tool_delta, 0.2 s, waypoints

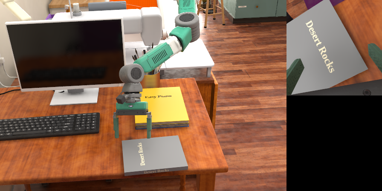R -68 747 1020, -1 87 -50, -98 8 18, 110. Base. Camera 1582, -2 50 87, 100 4 0

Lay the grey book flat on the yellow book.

R506499510500503501500 B500500500
